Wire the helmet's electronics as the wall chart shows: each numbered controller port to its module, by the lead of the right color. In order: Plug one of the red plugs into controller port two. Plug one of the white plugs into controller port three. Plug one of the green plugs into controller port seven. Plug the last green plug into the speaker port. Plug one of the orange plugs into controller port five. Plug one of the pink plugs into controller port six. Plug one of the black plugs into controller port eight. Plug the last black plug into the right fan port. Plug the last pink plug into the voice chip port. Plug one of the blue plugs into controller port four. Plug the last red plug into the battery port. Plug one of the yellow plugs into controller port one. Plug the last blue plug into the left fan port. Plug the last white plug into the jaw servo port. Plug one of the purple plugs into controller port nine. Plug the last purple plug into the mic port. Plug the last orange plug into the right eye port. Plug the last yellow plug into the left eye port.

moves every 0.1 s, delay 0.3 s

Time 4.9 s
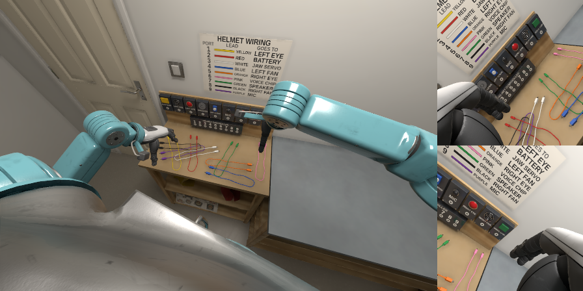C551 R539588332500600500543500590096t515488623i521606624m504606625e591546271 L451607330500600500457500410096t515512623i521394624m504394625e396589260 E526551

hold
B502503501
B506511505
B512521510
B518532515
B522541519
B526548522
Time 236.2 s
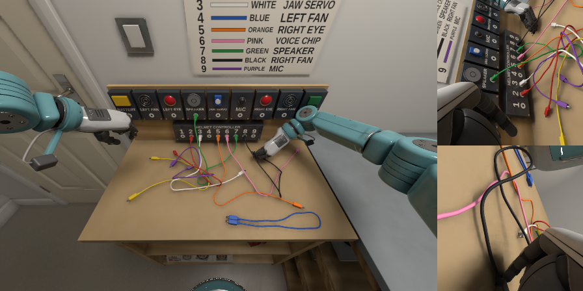C546 R541616352457582538433500426010t515529625i515564626m506544574e595554290 L433570325475590535419500441011t514471624i515435625m506457574e370524249 E500546

Rt501505500i501494500
Rt500505500i501493500
R500501501t501506498i502492498
Rt502517493i503482492m500500497
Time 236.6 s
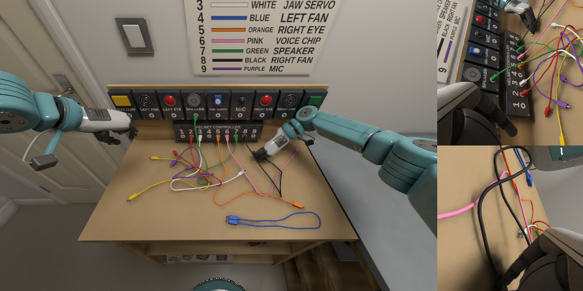C546 R541615352457582538433500426001t515535625i515560626m506544574e595554290 L433570325475590535419500441011t514471624i515435625m506457574e370524249 E500546

Rt503527488i505473486
Rt503526489i505475488m500500497
Rt502521492i504479491m500500497
Rt503523490i504477489m500500497
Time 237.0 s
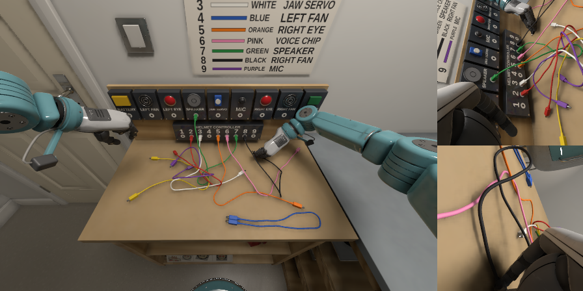C546 R541615352457582538433500426000t515537624i516557626m507544572e594554290 L433570325475590535419500441011t514471624i515435625m506457574e370524249 E500546

Rt504526488i505474487m500500497
Rt504527487i505473486m500500497
Rt504527488m500500497 L500500500
Rm499495500
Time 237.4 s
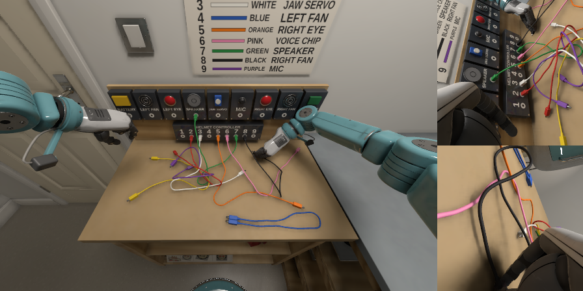C546 R541615352457582538433500426000t515537624i517557626m507544568e594554290 L433570325475590535419500441011t514471624i515435625m506457574e370524249 E500546

Rm499496501
Rm499496502
Rm500497503
Rm500497503
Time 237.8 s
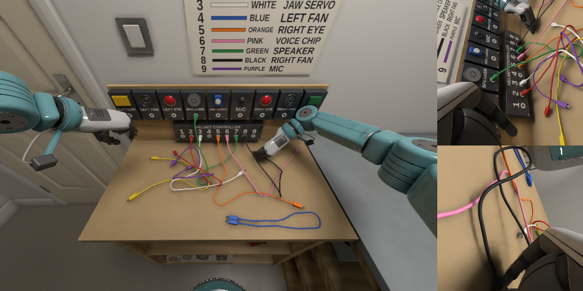C546 R541615352457582538433500426000t515537624i516557625m506540568e594554290 L433570325475590535419500441011t514471624i515435625m506457574e370524248 E500546

Rm500497503
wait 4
R506500495
R513498489
R521492481
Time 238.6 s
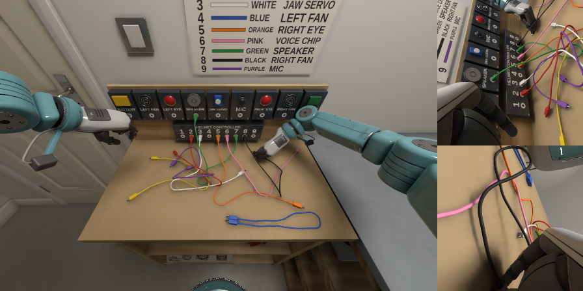C546 R541615352457582538433500426000t515537624i516557625m506536572e594554290 L433570325475590535419500441011t514471624i515435625m506457574e370524248 E500546

R525484477
R521474481
R513468487e520481488
R507473493
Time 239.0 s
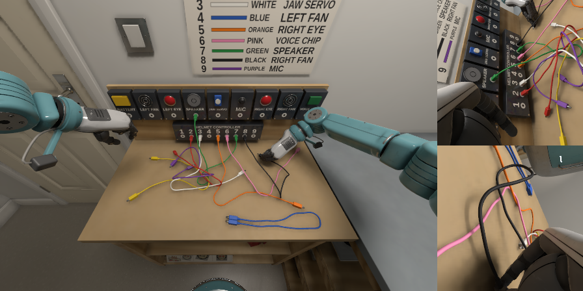C546 R549612345458582539433500426000t515537624i516557625m506536572e606552284 L433570325475590535419500441011t514471624i515435625m506457574e370524248 E500546

R504483497
R502492499
hold
hold
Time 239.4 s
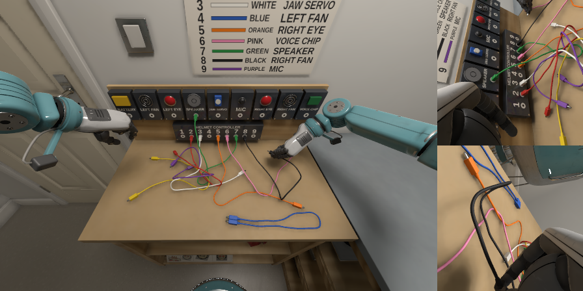C546 R553601342458582539433500426000t514537624i516557625m506536572e612546280 L433570325475590535419500441011t514471624i515435625m506457574e370524249 E500546

hold
R501495500500506500500
R504488501501515500500
R508479501502526501500
R510472501502534501500
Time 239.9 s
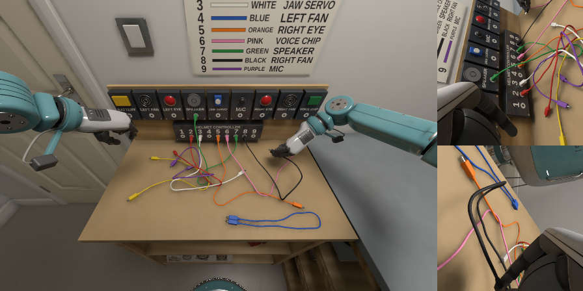C546 R553601341458582539432500427000t514537624i516557625m506536572e613545279 L433570325475590535419500441011t514471624i515435625m506457574e370524248 E500546

R511468502502538501500e525477468
R510468505502539501500
R508471512502535501500
R506475520501528501500
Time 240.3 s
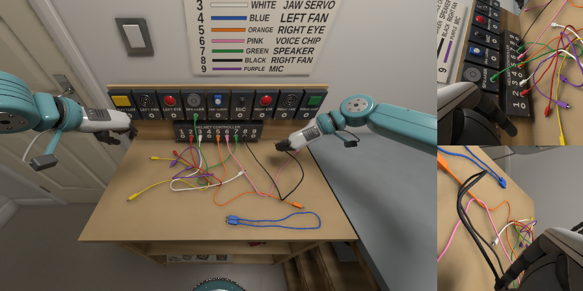C546 R558589343481581556406501467000t514537624i516557625m506536572e624538267 L433570325475590535419500441011t514471624i515435625m506457574e370524248 E500546

R503484522500516501500
R501492518
R500497511
R500500504501500500500
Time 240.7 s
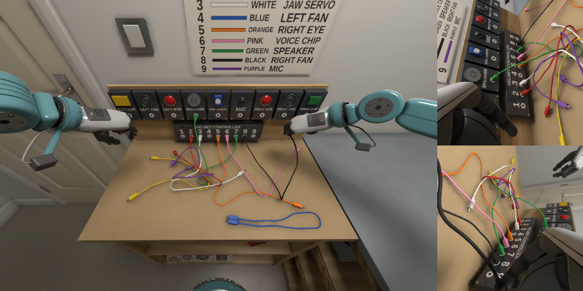C546 R561579349503579561400501505000t514537624i516557625m506536572e625531265 L433570325475590535419500441011t514471624i515435625m506457574e370524248 E500546

R500501500
hold
hold
hold
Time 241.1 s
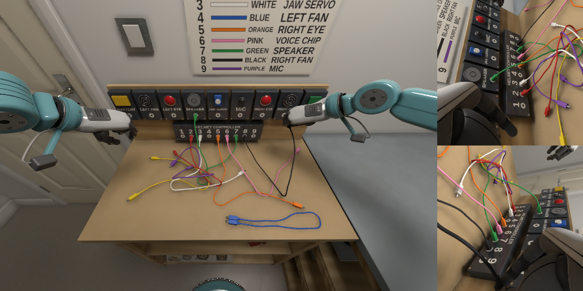C546 R561578353504579561400500507000t514537624i516557625m506536572e624531266 L433570325475590535419500441011t514471624i515435625m506457574e370524248 E500546

hold
R501500508499501500500
R502500516499502500500
R502500518
R501500515
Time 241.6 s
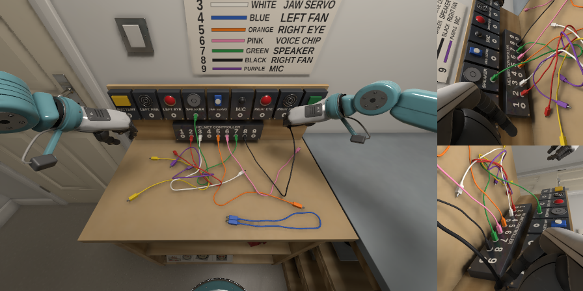C546 R561578354505579561400500507000t514537624i516557625m506536572e624531267 L433570325475590535419500441011t514471624i515435625m506457574e370524249 E500546

R500499512
R500500510e495497506
R501500509
R501500508
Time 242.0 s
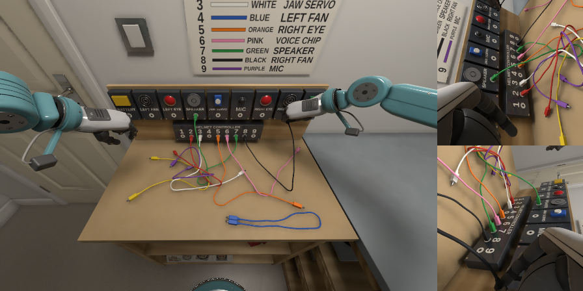C546 R562578361505580560400500508000t514537624i516557625m506536572e621532272 L433570325475590535419500441011t514471624i515435625m506457574e370524248 E500546

R502500506
hold
hold
R501500503
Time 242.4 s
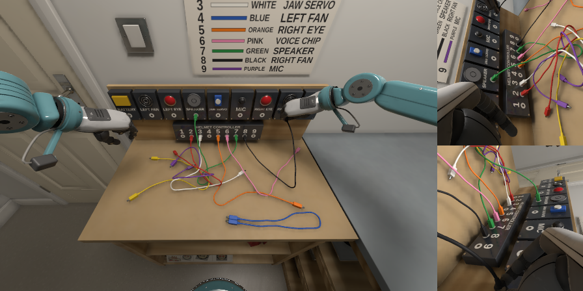C546 R562578363505580560400500508000t515537624i517557625m506536572e619532274 L433570325475590535419500441011t514471624i515435625m506457574e370524249 E500546

hold
R502499504501497500500
R503499506501494500500
R504500508500494500500
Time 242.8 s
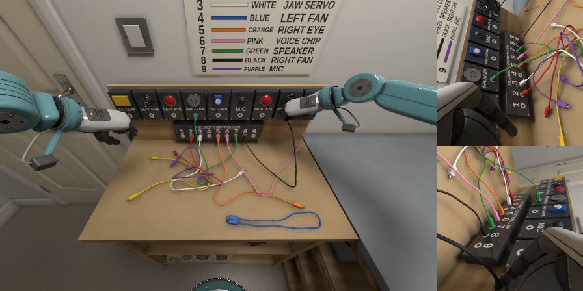C546 R562578364505580560400500508000t514537624i517557625m506536572e619532274 L433570325475590535419500441011t514471624i515435625m506457574e370524249 E500546

R505500510500495500500
R504500510
R503499509
R502499509
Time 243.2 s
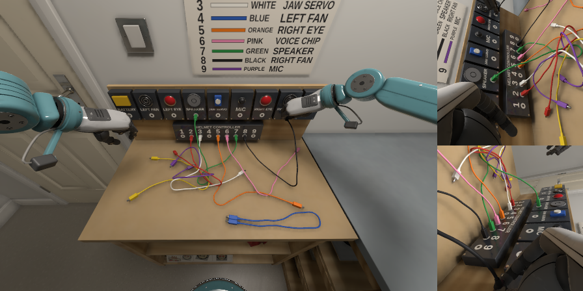C546 R563578365499580560400500499000t516537624i517557625m506536572e618534276 L433570325475590535419501441011t514471624i515435625m506457574e370524249 E500546

R501500509
R500501509502503500500
R499502508502505500500
R501503506501505500500
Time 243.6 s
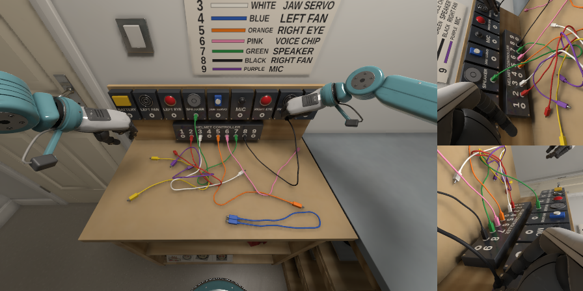C546 R562577365499580560400500499000t517536624i517557625m506536572e617534276 L433570325475590535419501441011t514471624i515435625m506457574e370524249 E500546

R503504505501502499500
R504504505501498499500
R505503504501496500500
R502502501500501500500
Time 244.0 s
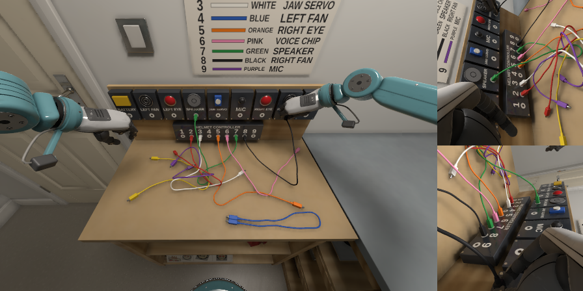C546 R562578366502580560400500503000t517537624i517557625m506536572e618533276 L433570325475590535419501441011t514471624i515435625m506457574e370524249 E500546

R499501498500506500500
R499500497500505500500
R499500498500502500500
hold
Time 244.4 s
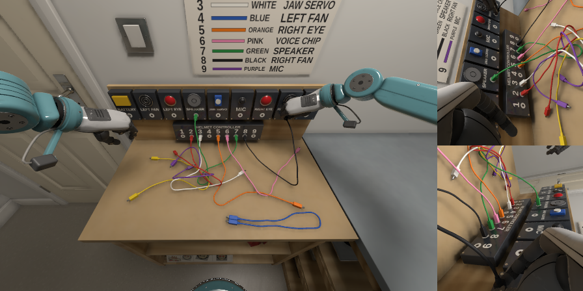C546 R562578365503579561400500505000t516537624i516557625m506536572e618533275 L433570325475590535419500441011t514471624i515435625m506457574e370524248 E500546

hold
Rt502521492i503479491 L505502498500507500500
Rt501507498i501493498 L512503496500516500500
Rt500499500i498500500 L521505493500527500500
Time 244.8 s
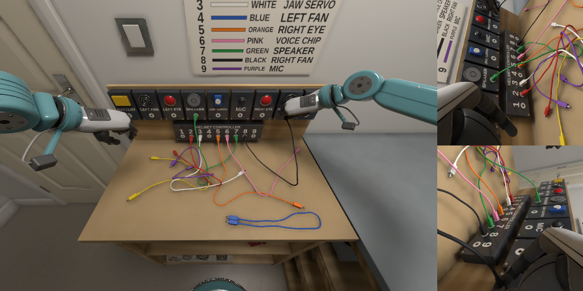C546 R562578365503579561400500506000t516537624i517557625m506536572e618533274 L434570324476590535418500442011t514471624i515435625m506457574e370524248 E500546

R499500497t500499500i495501500 L528507491500537500500e505497510
R500494493t501498500i499502500 L532509491500542500500
R501487485500501500500t501498499i499502499 L533508492500543500500
R502482472498506500500t501494500i499505499m500501501 L533509492500543500500
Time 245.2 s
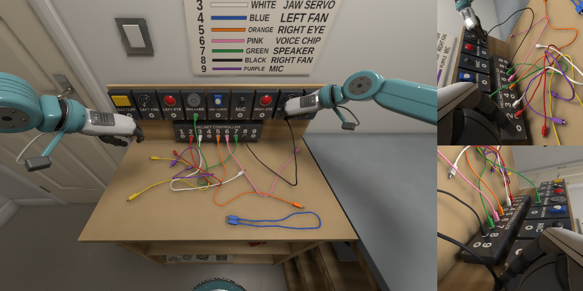C546 R562578364503579561400500506000t515535624i517559626m506536572e619533274 L442572322489591541403500475011t514471624i515435625m506457574e371524251 E500546

R504482459495513501500t500494500i498505500m500503502e518483472 L533508492500543500500
R506488451492520502500m501503501e519485468 L534508492500543500500e525504539
R507495449490524503500m500504503e515492468 L534508493500543499500e531505542
R507498452489525504500m500504502 L534509494500543499500e538505543
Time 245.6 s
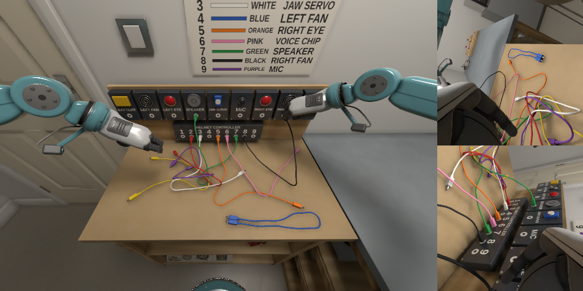C546 R563571353509581558401500515005t516530624i516564625m506537573e624528266 L457576319515591539407499537011t514471624i515435625m506457574e377525264 E500546

R507499458490523504500 L534510494501542500500e543507542
R505500469493518503500 L533511495501540500500e546508538
R503500481496511502500m500502500 L529513495500535500500e547509533
R501500491498505501500 L519515497500523500500
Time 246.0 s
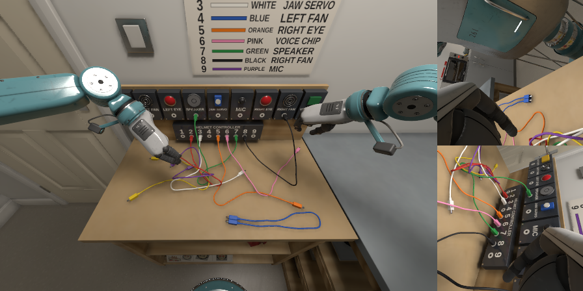C546 R567570330523589539414500550010t515528624i515565626m506542575e630526254 L475580315538591520454500589011t514471624i515435625m506457574e392527282 E500546

L508516499501510500500
R500500500m500501500 L501510500
L500503500
hold
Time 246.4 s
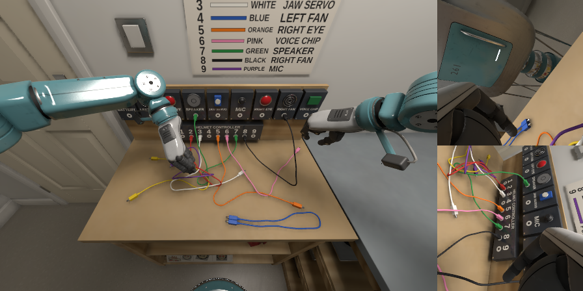C546 R568570326524591535418500557011t515528624i515565626m506543575e631526251 L481586313542590508481500598011t514471624i515435625m506457574e406531291 E500546

hold
L499504500
L499509500
L500515500
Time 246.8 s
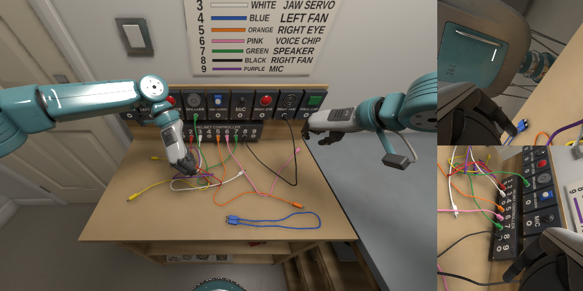C546 R568570326524591535417500556011t515528624i515565626m506544575e632526251 L482586313542590508481500598011t514471624i515435625m506457574e406532291 E500546

L500519501
L499521500e502508501
L499522500e502508501
L499521500e502509501
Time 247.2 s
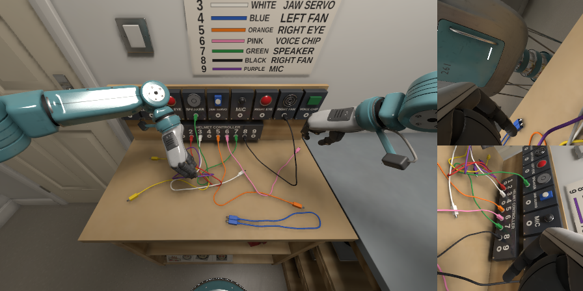C546 R568570326524591535417501556011t515528624i515565626m506544575e632526251 L481592313542590508481500598011t514471624i515435625m506457574e406535291 E500546

L499519500
L500513500
L500508500
L500504500
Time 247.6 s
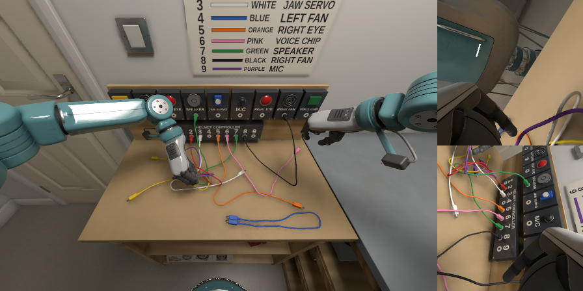C546 R568570326524591535417501556011t515528624i515565626m506544575e632526251 L481602313542590508481500598011t514471624i515435625m506457574e407539292 E500546

hold
hold
hold
Lt501499500i500503500
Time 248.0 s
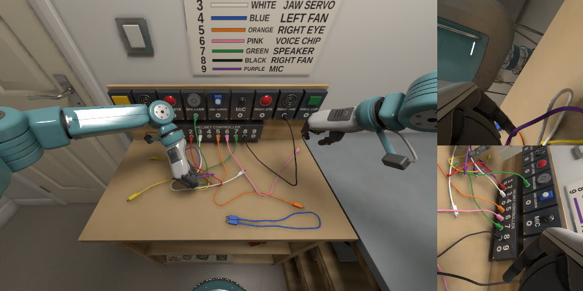C546 R568570326524591535417501556011t515528624i515565626m506544575e632526251 L481603313542590509481500598011t514471624i515435625m506457574e407540292 E500546

Lt500496500i500505500
Li500505500
Li500505500
Lt501497500i501505500
Li501505500
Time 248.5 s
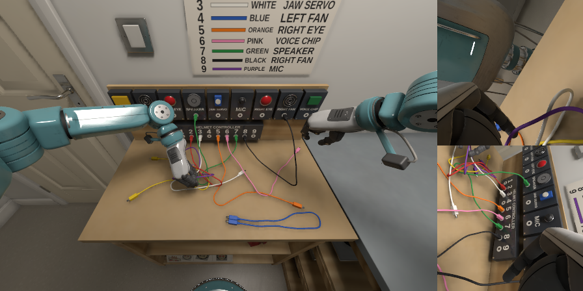C546 R568570326524591535417501556011t515528624i515565626m506544575e632526251 L481603313542590509481500598006t515469624i515439626m506457574e407540292 E500546

Lt501497501i501506500
Lt500497501i501505500
Lt500496500i501505499
Lt500494500
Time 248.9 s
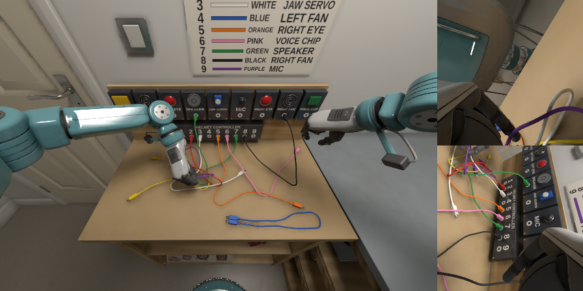C546 R568570326524591535417501556011t515528624i515565626m506544575e632526251 L481603313542590509481500598000t515466624i516445626m506457574e407540292 E500546

Lt500494500i500502500
Lt500495500
Lt500492497i500507498m500500499
Lt501490496i502511496m500500497
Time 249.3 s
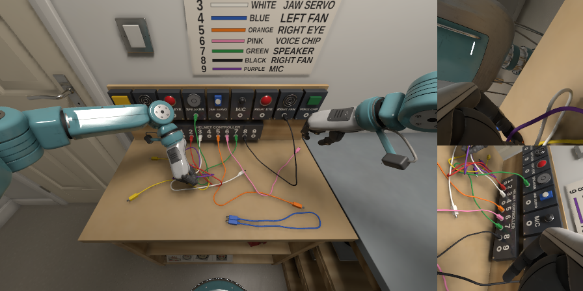C546 R568570326524591535417501556011t515528624i515565626m506544575e632526251 L481603313542590509481500598000t515461625i517448625m506457574e407540292 E500546

Lt500495498i501506498
Lt501486495i502515494m500500497
Lt501485495i502515494m499506498
Lt502485494
Lm499505500
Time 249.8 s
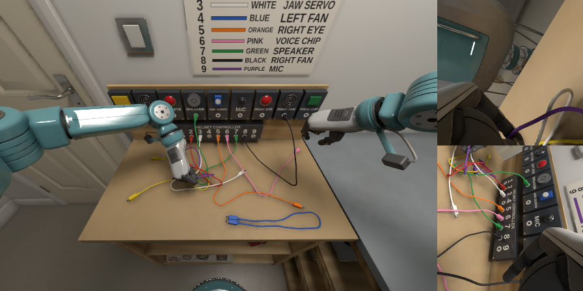C546 R568570326524591535417501556011t515528624i515565626m506544575e632526251 L481603313542590509481500598000t515460624i517449625m506457572e407540292 E500546

Lm500503502
hold
Lm500501501
hold
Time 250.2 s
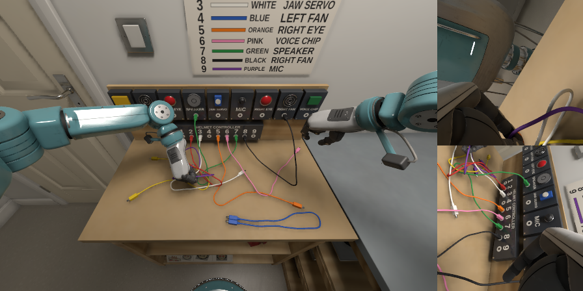C546 R568570326524591535417501556011t515528624i515565626m506544575e632526251 L481603313542590509481500598000t514459624i517450625m506464572e407540292 E500546

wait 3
L502494500
L505487501500499500500
L509477501500497500500
L512470502500496501500e503483502
L513466503500494500500e504480502
L514465504499493500500e504481501
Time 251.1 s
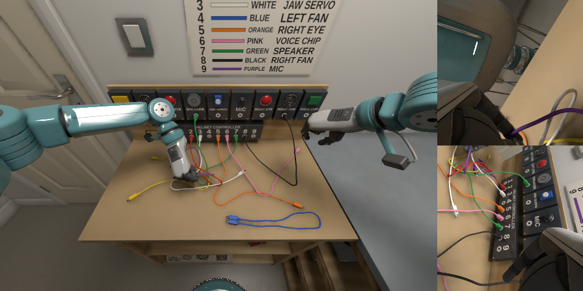C546 R568570326524591535417501556011t515528624i515565626m506544575e632526251 L483598314542590509479500598000t514459624i517450625m506464572e407538292 E500546

L513465505499492500500e505481501
L513466506500491500500
L513465507500490499500
L513465508500489499500
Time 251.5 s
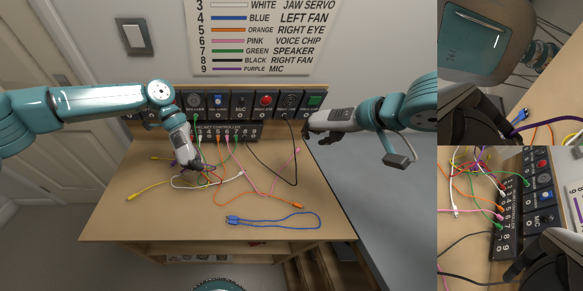C546 R568570326524591535417500556011t515528624i515565626m506544575e632526251 L488585315540591512471500596000t514459624i517450625m506464572e409529293 E500546

L511465509500489500500
L509465508500489500500e503479497
L506464508501488499500e500478495
L504463508501488498500e497486495
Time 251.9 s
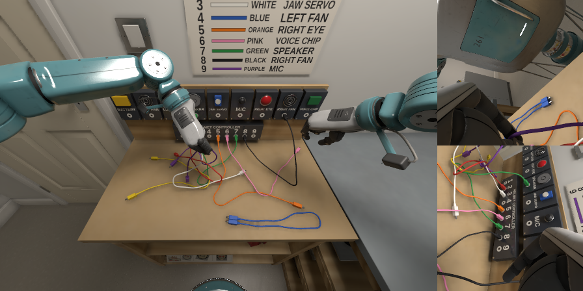C546 R568570326524591535417501556011t515528624i515565626m506544575e632526251 L493570318538591518456500590000t514459624i517450625m506464572e411522292 E500546

L501463508501489498500e498491497
R500500500 L499464508501489499500e497488495
L498464508501488499500e496483492
L498464507501489498500e498483493
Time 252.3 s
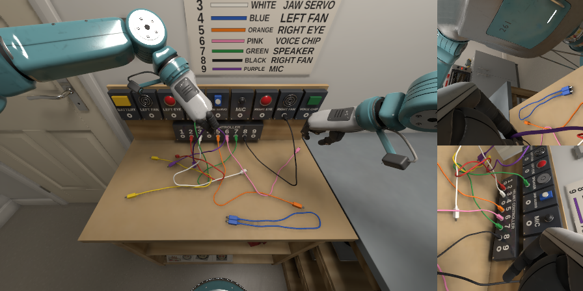C546 R568570326524591535417501556011t515528624i515565626m506544575e632526251 L496552323535590526440500580000t514459624i517450625m506464572e410515290 E500546

L498466507501490498500e498483492
L498470507501491499500
L498477505501493499500
L499486502501496500500
